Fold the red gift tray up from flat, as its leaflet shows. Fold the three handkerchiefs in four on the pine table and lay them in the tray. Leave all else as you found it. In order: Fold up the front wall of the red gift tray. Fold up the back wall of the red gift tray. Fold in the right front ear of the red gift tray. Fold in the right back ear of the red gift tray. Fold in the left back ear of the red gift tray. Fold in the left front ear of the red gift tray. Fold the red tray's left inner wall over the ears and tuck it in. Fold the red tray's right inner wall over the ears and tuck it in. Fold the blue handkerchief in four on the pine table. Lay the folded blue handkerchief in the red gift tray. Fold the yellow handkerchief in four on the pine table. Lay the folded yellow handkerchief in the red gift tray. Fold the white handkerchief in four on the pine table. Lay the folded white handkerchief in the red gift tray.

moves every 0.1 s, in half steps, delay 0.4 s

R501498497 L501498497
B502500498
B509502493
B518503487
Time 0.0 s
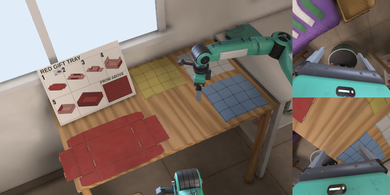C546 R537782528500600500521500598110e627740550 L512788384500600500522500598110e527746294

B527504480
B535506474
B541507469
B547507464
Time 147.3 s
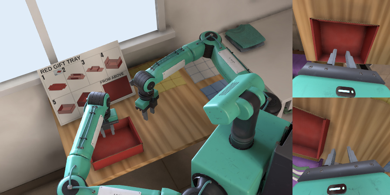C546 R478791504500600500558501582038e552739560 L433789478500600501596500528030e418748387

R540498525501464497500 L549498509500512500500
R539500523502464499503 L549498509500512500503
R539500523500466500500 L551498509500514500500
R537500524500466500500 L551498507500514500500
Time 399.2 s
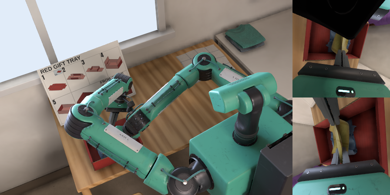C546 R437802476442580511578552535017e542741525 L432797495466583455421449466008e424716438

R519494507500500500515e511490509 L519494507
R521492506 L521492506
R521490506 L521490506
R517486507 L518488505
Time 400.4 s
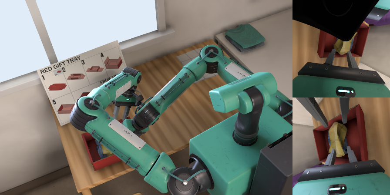C546 R447797480441580511578552534038e550737532 L442792499466582455421449466039e429713444

R536464520503492491500 L530464516504492492500
R539468523505488490500 L531466517505490490500e511492509
R541470524505486490500 L531468519505486490500e514492510
R545472528507484489500 L533472523507484489500e510498511
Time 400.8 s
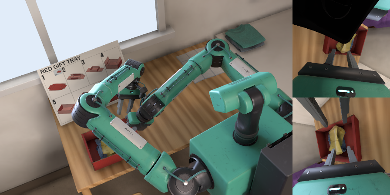C546 R453790483443581511578550537038e556731536 L448785502469584455421451463039e432710445

R543476530507484489500 L533474523507482489500e508502512
R538480528505484490500 L528478521507484489500e506502511
R533484523506486492500 L523484518506488492500e505502509
R524486517504490494500 L518488511504490494500
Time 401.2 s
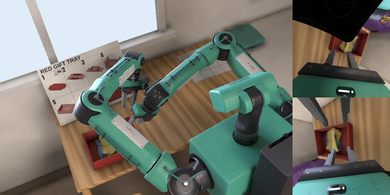C546 R462782488448585509578543546038e564726539 L455776506479587456421458455039e434708446

R518490511503494495500 L513490508503492497500
R510494505 L508494504501496497500
hold
hold
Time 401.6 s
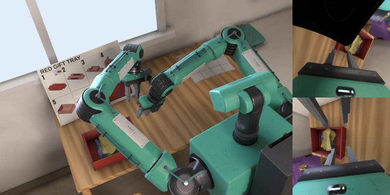C546 R470778495453588508575534557038e572723543 L460772511491591459424466444039e435708447

hold
hold
hold
hold
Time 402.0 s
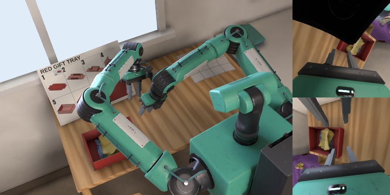C546 R472777496455589507574532559038e574722543 L462771513494591459426469441039e435708448

R501500497
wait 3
R508498504501496497500 L499498496503496501500
R513496508502492493500 L498500492505490503503
R518494511501488489500 L494504489507484502500
R524494515502484487500 L491506486509480501504
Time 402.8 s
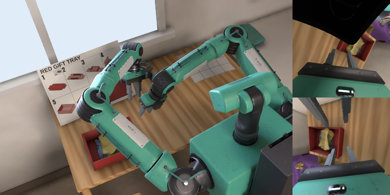C546 R472777496455589507574532559038e574722543 L462771512494591459426469441039e435708448

R530494522503480484500 L486508483511474503500
R533494525502476480500 L486508482512470505504e480496464
R536494526501474479500e514500506 L485510480512470505500e481494462
R538492528502474480500 L485510480514468504504e479498461
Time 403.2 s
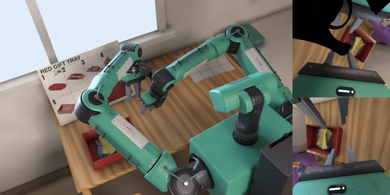C546 R475777498459591506572528564038e575723544 L461772511496592462430470435042e434708445

R538492528504474480500 L483510480514468504500
R536494528503476478500 L483510480514468504504
R537494530503476478500 L483510480514468506500
R540494533501474479500 L483508480514468506503
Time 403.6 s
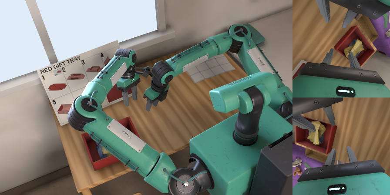C546 R481776503472596501563517576038e579723545 L458774507500595470447475419050e429707437

R543496535502474480500 L486510482512470505500e486498463
R541498535503474484500 L486510482512470505503e488498464
R537498536503470491500 L485510480512468505500e488502464
R537498536501468496500 L483514478508468504504
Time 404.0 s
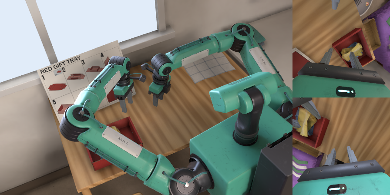C546 R489774510488599500549506587038e581723546 L453777503503598481469483406058e424707427

R538498538502468499500e538510513 L481516475503466503500e483518474
R539500542502468499500e540508512 L481520473499466503500e478530478
R537500543500468500500e540512512 L482520470496466501500
R537502543500466500500 L483520472494466502504
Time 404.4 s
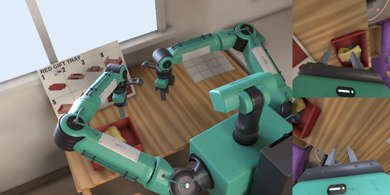C546 R497774518499600500529500596038e586724548 L450780499503600491493491401064e421707417

R539502542500466500500 L483520474494466502500e487524485
R541502542500468500500 L486520475496466501500e482534485
R539502542500468500500 L488522476496466501500e487524487
R536502541500468500500 L489522480497468503503e494514494
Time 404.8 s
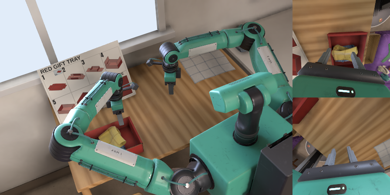C546 R505774527500600500505500600038e595726551 L445784493503600492519492402068e417711411

R533502538500472500500 L493530483496480501500
R529502531500478500500 L494538487e489528499
R522500522500482500500 L496536493e488534502
R515500514503488501500 L501528496e490528503
